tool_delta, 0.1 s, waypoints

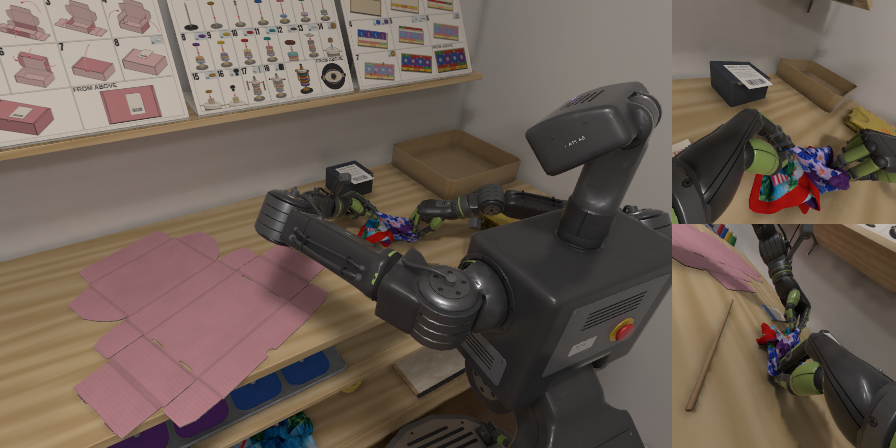R 244 691 958, -34 93 13, -87 -36 33, 0, tips 15 42 125, 25 50 126, 6 51 126, -10 37 59, -22 42 51. L 124 659 1003, 83 56 2, 3 0 -100, 0, tips 16 -41 124, 24 -51 125, 6 -49 123, -9 -37 59, -21 -38 54. Base. Camera 1466, 1 57 82, 100 -2 0

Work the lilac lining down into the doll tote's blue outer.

R500498501500500500500t507544472i492477488m497479485r500500500l501498502 L498501504500500500501t506460475i494522488m499516489r500500500l501500500 B500500500
